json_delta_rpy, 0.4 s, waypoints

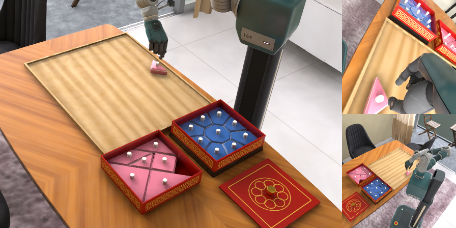R 217 -337 840, 1 0 -100, 49 87 0, 13, tips 15 27 124, 15 67 126, 6 44 74, -10 40 66, -21 40 59. Base. Camera 1622 486 1909, -68 -35 -65, -53 84 9

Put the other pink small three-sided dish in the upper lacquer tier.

{"arm": {"position": {"x": -9.4, "y": -6.4, "z": -15.4}, "rotation": {"roll": -0.4, "pitch": 0.5, "yaw": 1.8}, "thumb": {"thumb_x": 0.1, "thumb_y": -0.2, "thumb_z": 0.0}, "index": {"index_x": 0.6, "index_y": -0.9, "index_z": -0.1}, "middle": {"middle_x": -0.1, "middle_y": -0.4, "middle_z": -0.4}, "ring": {"ring_x": 0.0, "ring_y": 0.1, "ring_z": -0.3}, "little": {"little_x": -0.4, "little_y": 0.0, "little_z": -0.6}}, "base": {"forward": 0.0, "left": 0.1, "turn_left": 0.0}}
